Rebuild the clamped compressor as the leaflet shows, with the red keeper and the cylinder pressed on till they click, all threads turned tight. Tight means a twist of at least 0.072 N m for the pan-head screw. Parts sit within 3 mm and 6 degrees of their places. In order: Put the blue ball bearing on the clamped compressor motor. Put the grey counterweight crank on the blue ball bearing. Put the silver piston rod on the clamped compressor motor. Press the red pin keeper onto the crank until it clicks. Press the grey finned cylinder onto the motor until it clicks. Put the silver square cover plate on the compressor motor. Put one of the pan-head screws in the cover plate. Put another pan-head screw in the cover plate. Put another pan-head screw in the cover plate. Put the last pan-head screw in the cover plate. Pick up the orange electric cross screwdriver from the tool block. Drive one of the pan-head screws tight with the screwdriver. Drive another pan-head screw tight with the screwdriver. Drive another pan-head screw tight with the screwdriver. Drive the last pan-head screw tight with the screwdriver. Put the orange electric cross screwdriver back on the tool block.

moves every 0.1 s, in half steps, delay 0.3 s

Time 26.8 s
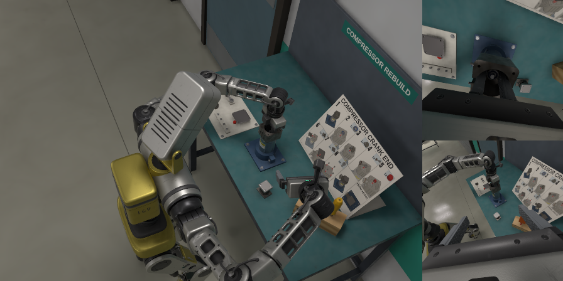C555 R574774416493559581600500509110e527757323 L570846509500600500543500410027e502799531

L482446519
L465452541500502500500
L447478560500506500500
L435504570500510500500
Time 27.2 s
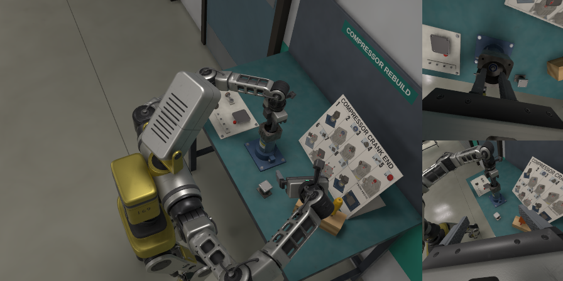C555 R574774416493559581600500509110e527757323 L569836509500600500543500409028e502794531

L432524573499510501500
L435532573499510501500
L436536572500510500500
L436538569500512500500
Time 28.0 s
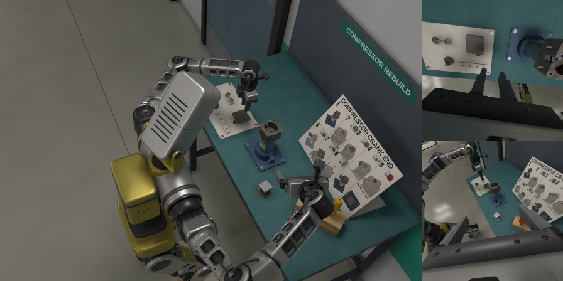C555 R574774416493559581600500509110e527757323 L543841538500600500530500405028e474797549

L442550566500510500500
L442552566500510500500
L442554563500510500500
L443556562501510499500
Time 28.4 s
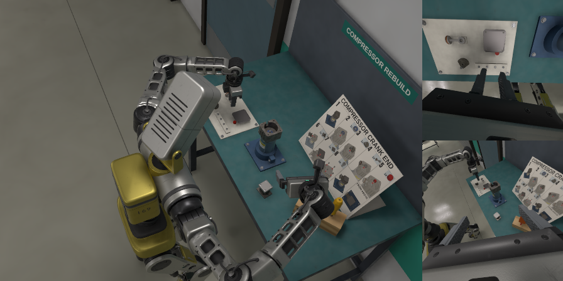C555 R574774416493559581600500509110e527757323 L529851553500600500522500403028e459800553

L448558559501510499500
L454558553500508500500
L466550537
L480538522
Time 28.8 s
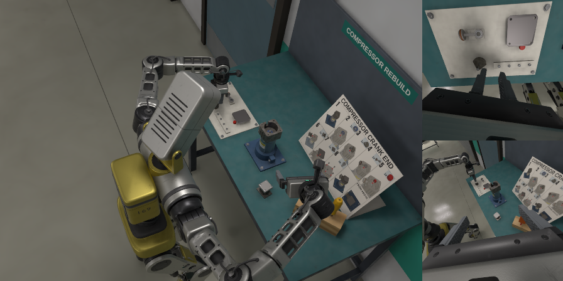C555 R574774416493559581600500509110e527757323 L517864567500600500515500401028e447802553

L490520510
hold
hold
hold
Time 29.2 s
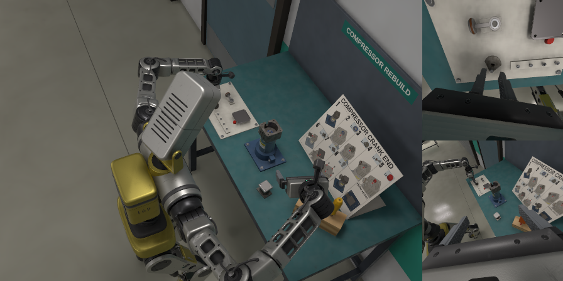C555 R574774416493559581600500509110e527757323 L510873574500600500512500401028e443804553

hold
L501516499
L501532499e510502501
L501536499
L501526499
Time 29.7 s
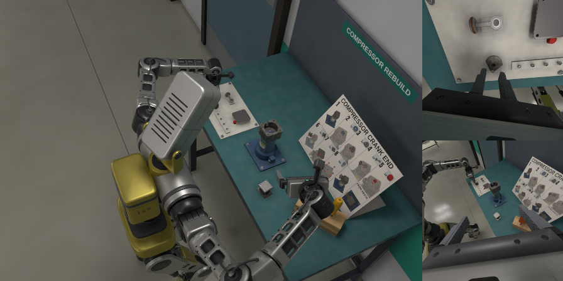C555 R574774416493559581600500509110e527757323 L510874575500600500512500401028e442804553

L499516499
L499506501500498500500
hold
hold
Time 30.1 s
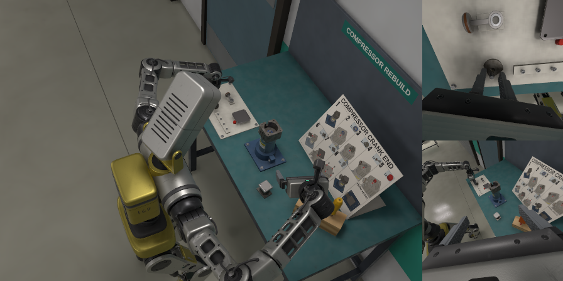C555 R574774416493559581600500509110e527757323 L510881574500600500512500401028e444805553

L501500499500500500472
hold
L500500500
hold
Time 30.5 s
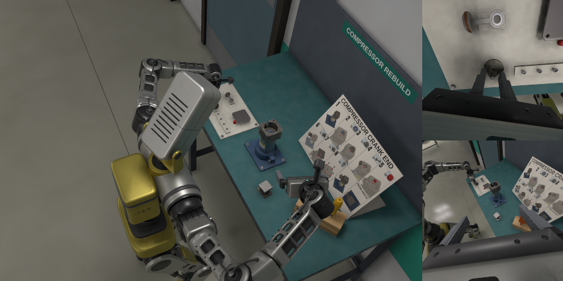C555 R574774416493559581600500509110e527757323 L510881574500600500513500401027e444806553

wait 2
L501480499500502500500
L507458493500504500500
L520442478500512500500
L534438463500522500500
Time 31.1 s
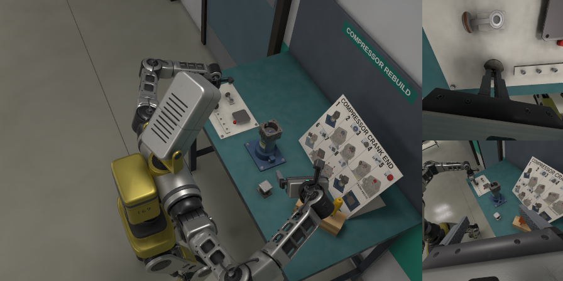C555 R574774416493559581600500509110e527757323 L510881574500600500513500401009e444806553

L545436452500530500500
L550438446500534500500
L554440441500536500500
L556442440500536500500
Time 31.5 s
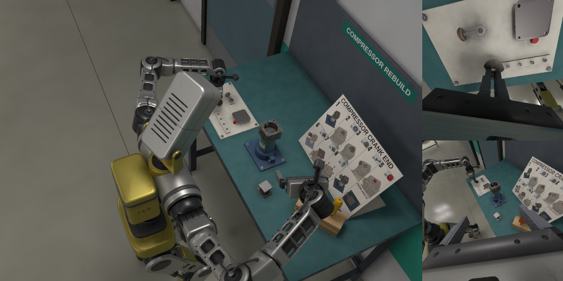C555 R574774416493559581600500509110e527757323 L516868568500600500500500400009e445803553

L557446438500536500500
L557446438500536500500
L558448437500536500500
L557450436500536500500e563480488
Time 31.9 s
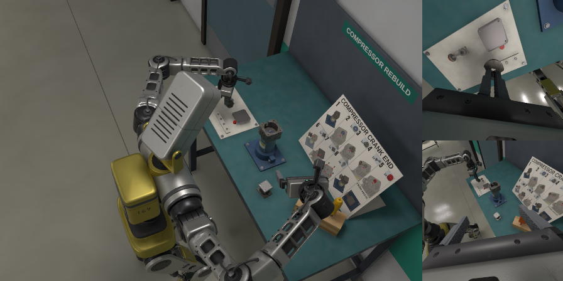C555 R574774416493559581600500509110e527757323 L528855556500600500473500404009e454801553

L557452436500536500500e567476483
L560454435500536500500
L560456435500536500500
L561458434500538500500
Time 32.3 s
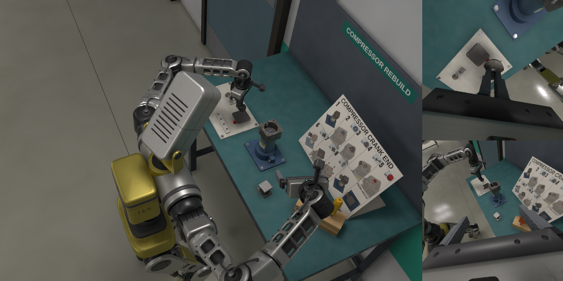C555 R574774416493559581600500509110e527757323 L540844541500600500447500415009e467798551

L563460432499536499500
L563466432500536500500
L563478432500536500500
L558492437500532500500
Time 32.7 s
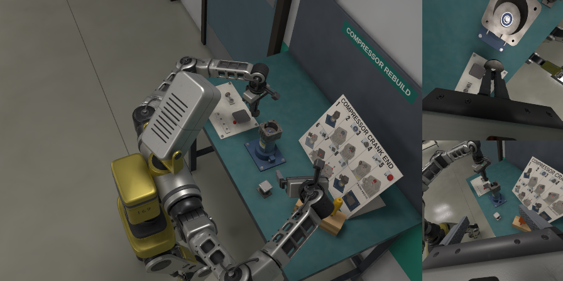C555 R574774416493559581600500509110e527757323 L554834527500600500425500433009e483794545

L542510455500522497500
L524526474500512497500
L511522488
hold
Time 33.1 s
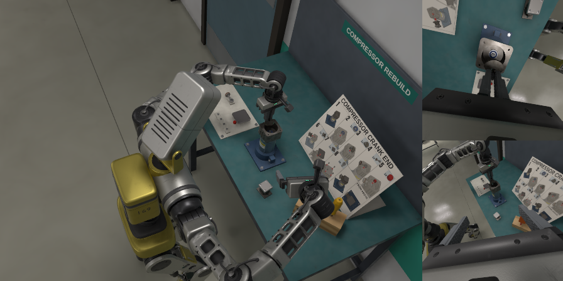C555 R574774416493559581600500509110e527757323 L567830513500600500411500454009e499791535

hold
hold
hold
L499510501
L499520501499502501500
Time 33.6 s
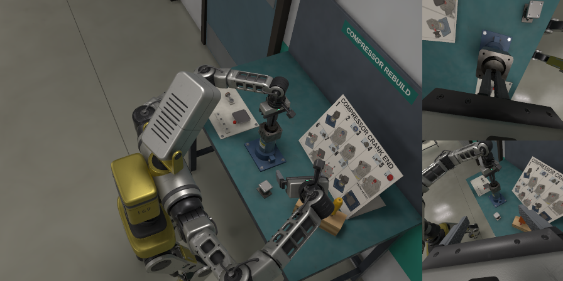C555 R574774416493559581600500509110e527757323 L569834510501600500410501457009e501792532

L500524500
L500522500
L500520500
L500518500
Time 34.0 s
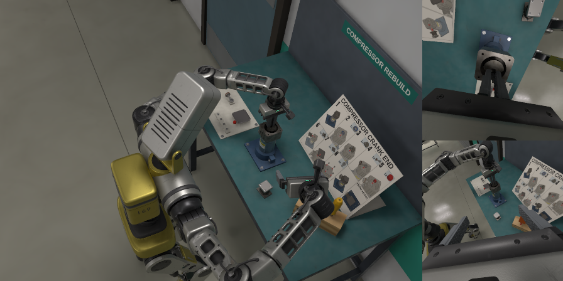C555 R574774416493559581600500509110e527757323 L569837511500600499409500458009e501793532

L500518500
L500518500
L500512500
hold
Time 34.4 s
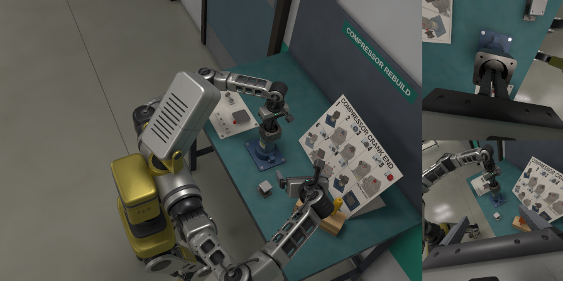C555 R574774416493559581600500509110e527757323 L569841510500600499409500458009e501796533

hold
L500502500500502500510
L500502500500502500505
hold
hold
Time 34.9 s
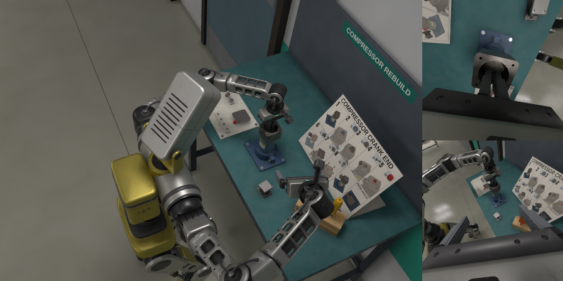C555 R574774416493559581600500509110e527757323 L569843511500600499409500458009e501797533

L500494500
L500484500
L500472500
L500466500
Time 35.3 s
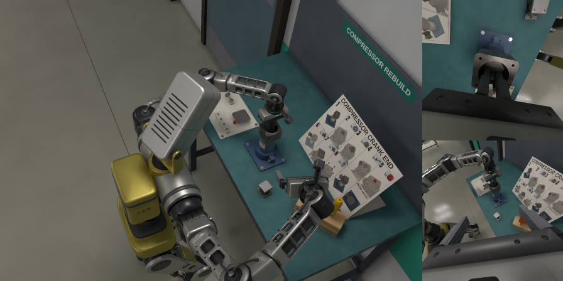C555 R574774416493559581600500509110e527757323 L569843511500600499409500458014e501797533

L492468517
L476476549
L463492575
L457510585
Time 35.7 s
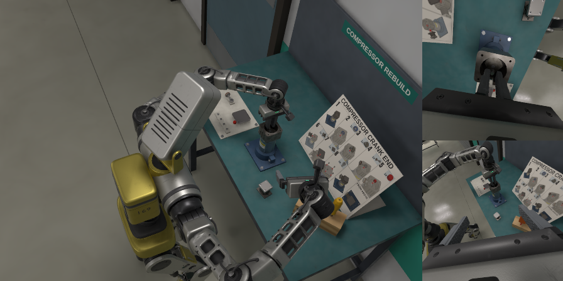C555 R574774416493559581600500509110e527757323 L569837511500600499409500459014e501794532

L457524585500498500522
L457530585
L457534585
L457536585
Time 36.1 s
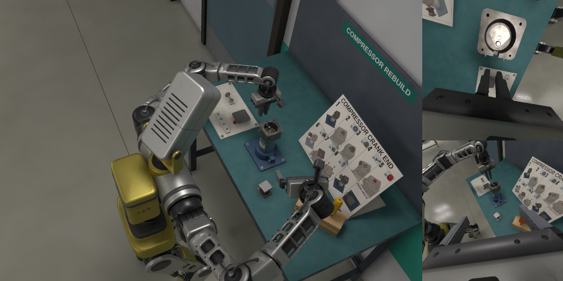C555 R574774416493559581600500509110e527757323 L561837527500600499409500458014e492794540

L458538584
L459540582
L461544581
L461548581
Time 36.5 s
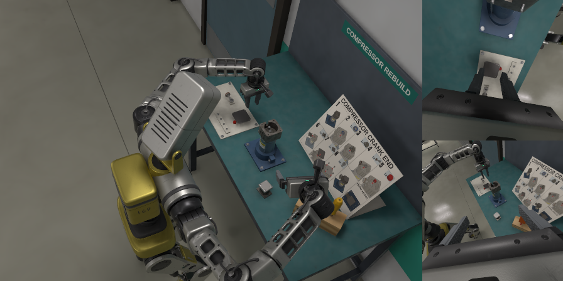C555 R574774416493559581600500509110e527757323 L552843544501600499409500458036e480797547

L461552578
L463556575
L467562568503498500500
L470566559
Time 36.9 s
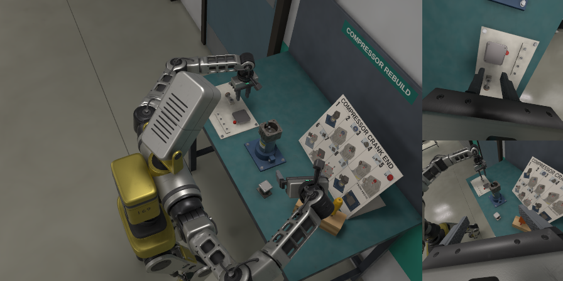C555 R574774416493559581600500509110e527757323 L542854564500600499409500458036e472801550

L476562543
L488550525
L496532510
L500514503
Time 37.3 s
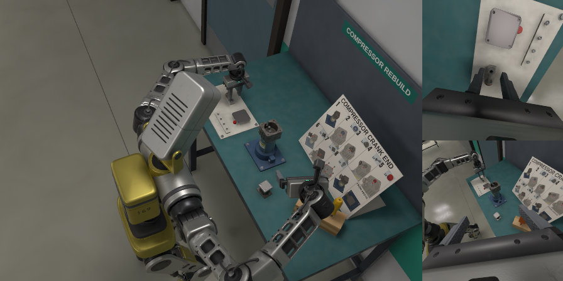C555 R574774416493559581600500509110e527757323 L535866577500600500410500457036e468805550

hold
hold
hold
L499514499
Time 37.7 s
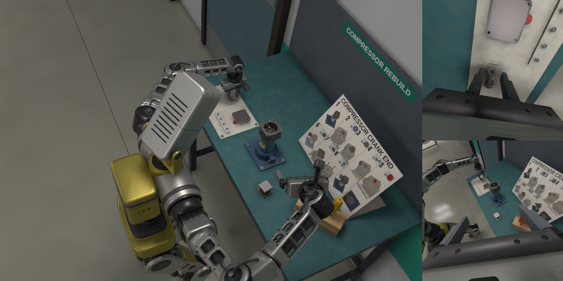C555 R574774416493559581600500509110e527757323 L534874580500600500410500457036e469808550

L497530497497502500500
L499534499
L500526500
L500514500
hold
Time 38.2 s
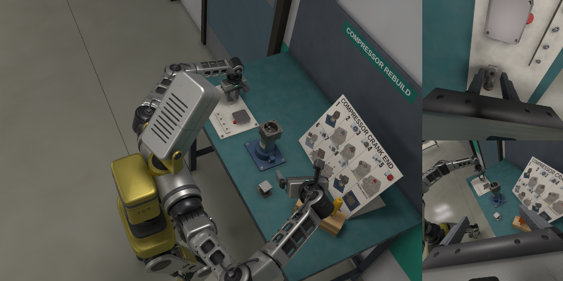C555 R574774416493559581600500509110e527757323 L533877580500600499409500457036e469810549

hold
L501500499500500500464
hold
hold
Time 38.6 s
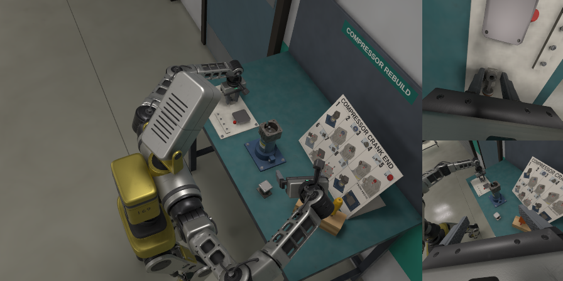C555 R574774416493559581600500509110e527757323 L533881580500600499409500458036e470811549

hold
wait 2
L500480500
L501458496
L506440484
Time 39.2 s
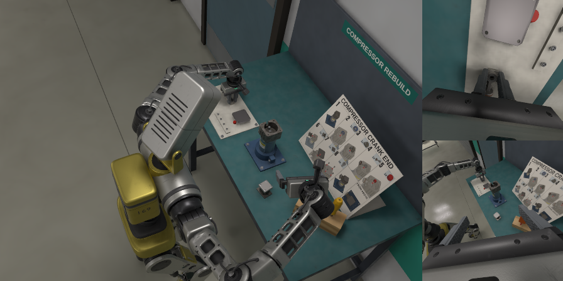C555 R574774416493559581600500509110e527757323 L534881580500600499409500458022e470811549

L514428470
L525426452
L532428439
L535434429e515472498
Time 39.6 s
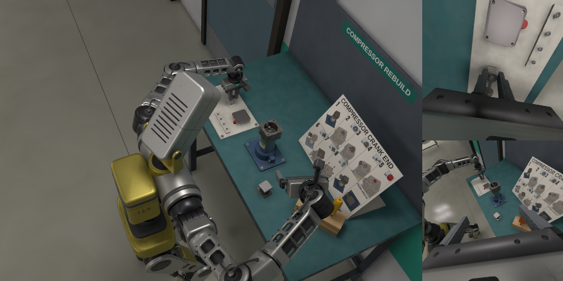C555 R574774416493559581600500509110e527757323 L535871577500600499409500458022e469808550

L538440424500500500500
L539448422
L541450421
L542454419500500500500
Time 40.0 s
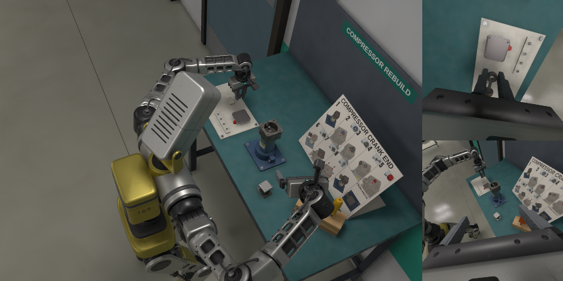C555 R574774416493559581600500509110e527757323 L542856564500600499409500458022e470802550

L542456416
L542460416
L543462415500500500500
L545466413
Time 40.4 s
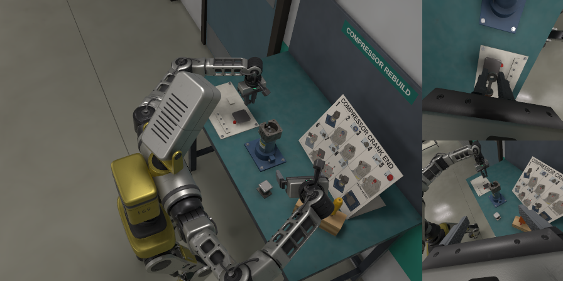C555 R574774416493559581600500509110e527757323 L551845546500600500409500457022e478798548

L545470413
L543476415
L541484421
L532498439
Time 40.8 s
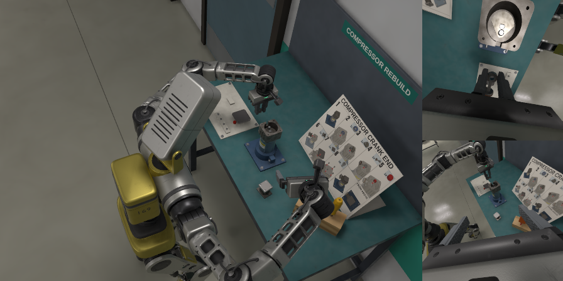C555 R574774416493559581600500509110e527757323 L560838529500600500409500457022e489795542

L520512458
L509512481
L503504494
hold
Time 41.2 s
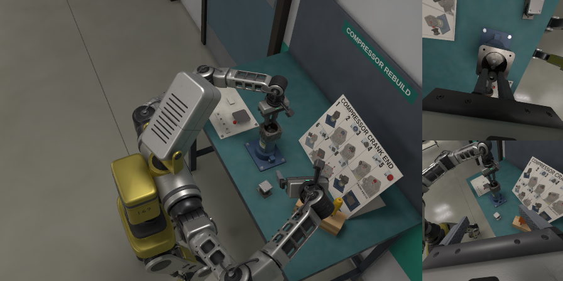C555 R574774416493559581600500509110e527757323 L569835511500600500410500457022e500793533

hold
hold
L500508503
L500516503503498500500
L501518501
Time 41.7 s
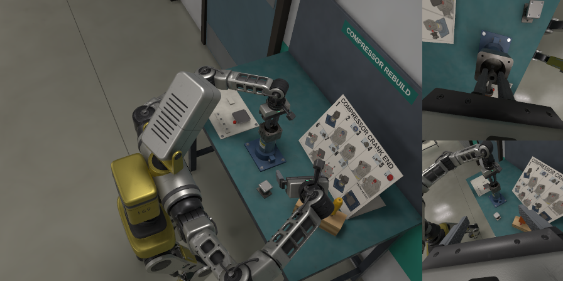C555 R574774416493559581600500509110e527757323 L569836510500600500410500457022e502793532

L500516500
L500516500
L500516500
L500514500
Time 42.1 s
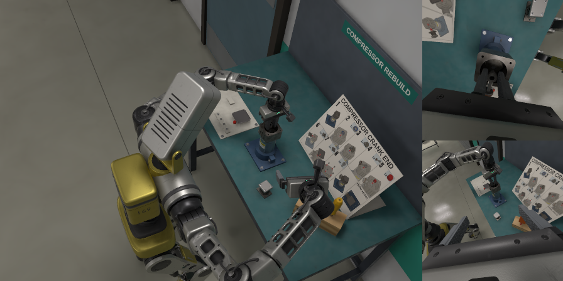C555 R574774416493559581600500509110e527757323 L570838510500600501410501457022e502795532

L500514500
hold
hold
hold
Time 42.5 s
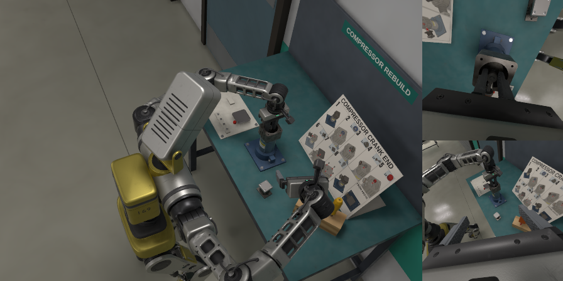C555 R574774416493559581600500509110e527757323 L570842510500600501410501457022e501796532

L500502500500500500510
L500502500500500500504
hold
hold
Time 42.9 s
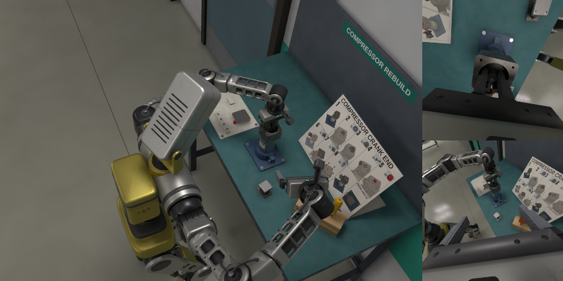C555 R574774416493559581600500509110e527757323 L570843510500600501410501457023e501797532

L500494500
L500484500
L500472500
L500466500
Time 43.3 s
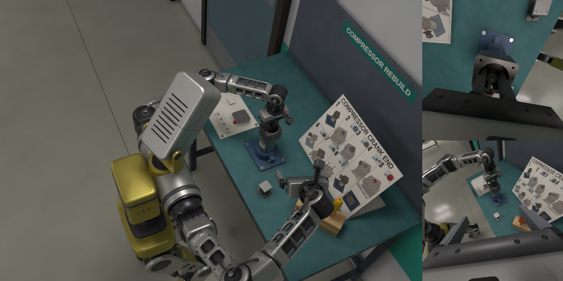C555 R574774416493559581600500509110e527757323 L570843510500600501410501457026e501797532

L496458504500506500500
L486450515499518501500
L477458528500530500500
L468482538500536500500
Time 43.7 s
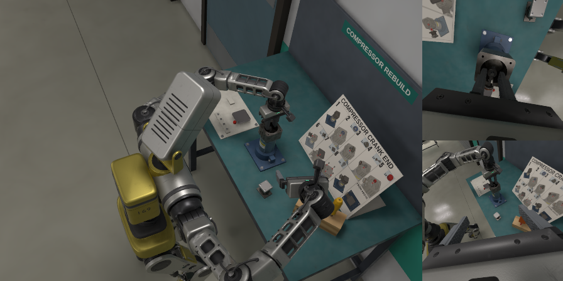C555 R574774416493559581600500509110e527757323 L570838510501600501410501457026e502794532

L463504542500536500500
L463516542500536500500
L463524540500536500504
L465528538499538501500
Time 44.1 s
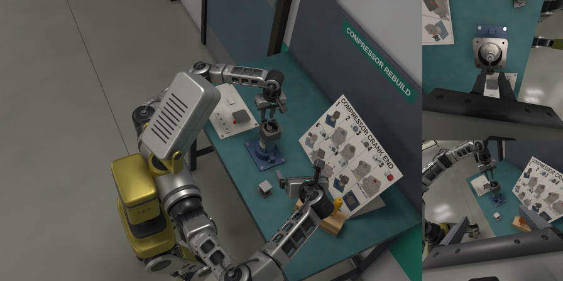C555 R574774416493559581600500509110e527757323 L564830517501600501402501479026e497791536

L468532538500538503500
L469532537500536500500
L469534537500536500500
L470536535500536500500
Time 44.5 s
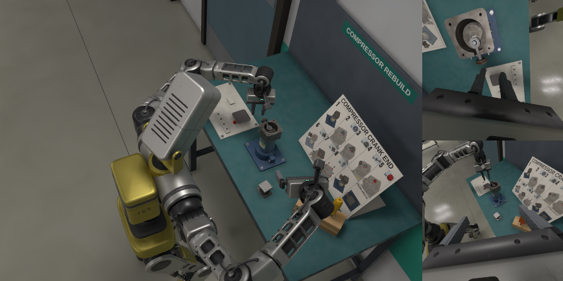C555 R574774416493559581600500509110e527757323 L556835526501600500400501507030e488794543

L470540532500536500500
L472540534500538500500
L472540534501538501500
L474542531500536500500
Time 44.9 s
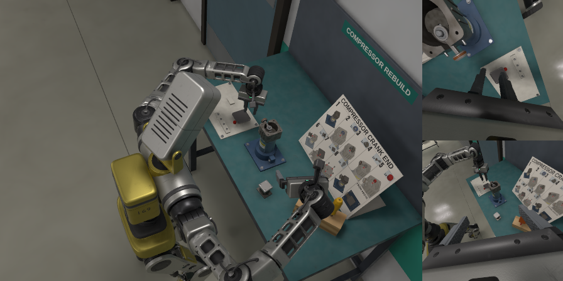C555 R574774416493559581600500509110e527757323 L549843533501600500406501534030e480798547

L473544529500536500500
L474544528500538500500
L477546528500538500500
L478548526500536500500
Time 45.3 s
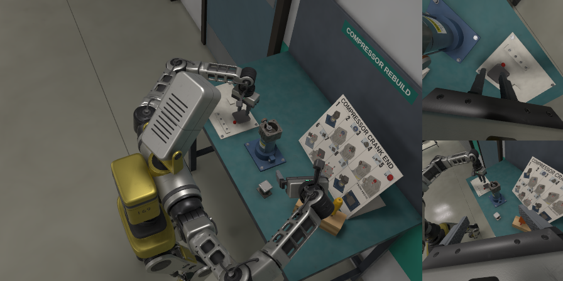C555 R574774416493559581600500509110e527757323 L543853540501600500420501559030e472801550

L480550522500536500500
L484550518500536500500
L489548515500530500500
L493544510500520500500e497504500
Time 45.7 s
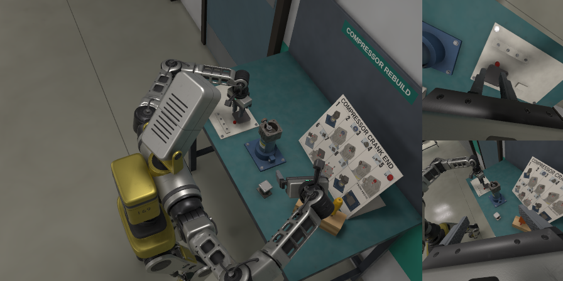C555 R574774416493559581600500509110e527757323 L538862546501600500437501578030e466804551

L495532506501510501500e501504499
L499512501500504500500e501504499
hold
L500500500
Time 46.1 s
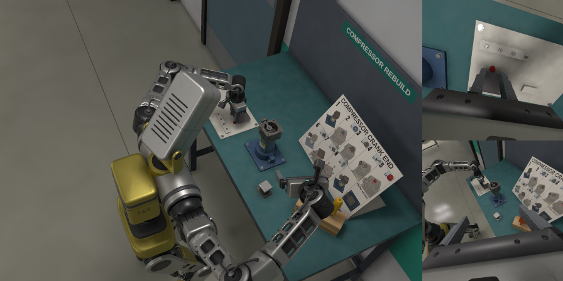C555 R574774416493559581600500509110e527757323 L535873549500600500456500590030e464807551

hold
hold
L500518500
L500538500
L500540500
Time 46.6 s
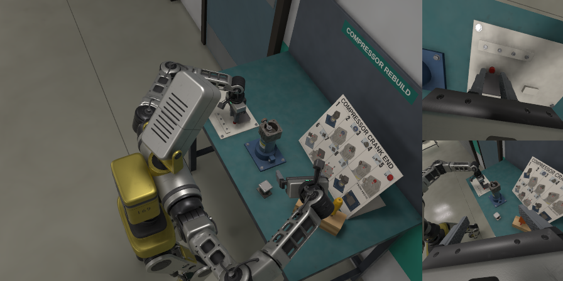C555 R574774416493559581600500509110e527757323 L535874549500600499457501590030e464807551

L500530500
L500518500
hold
hold
